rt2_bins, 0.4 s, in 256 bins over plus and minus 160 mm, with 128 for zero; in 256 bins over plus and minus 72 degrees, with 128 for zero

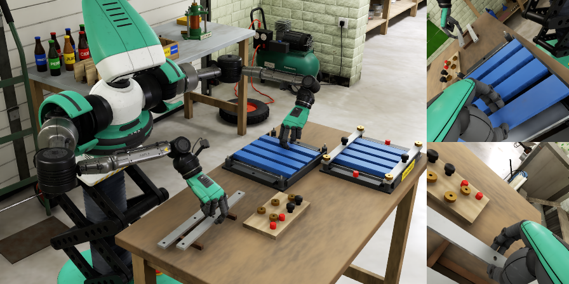R 540 -98 53, 0 0 -100, 100 4 0, 20, tips 15 30 124, 25 65 125, 7 66 125, -10 41 57, -22 41 51. L 476 440 46, 0 1 -100, 2 100 1, 26, tips 15 -29 123, 24 -70 125, 6 -70 125, -10 -41 62, -22 -40 56. Base. Camera 1317 -1119 940, -54 71 -45, 80 60 0

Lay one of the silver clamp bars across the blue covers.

0 159 115 174 128 128 119 241 128 128 128 128 128 128 128 128 128 128 129 127 128 128 128 129 108 145 128 128 136 174 128 130 128 128 128 128 128 127 128 128 128 128 128 128 128 128 128 128
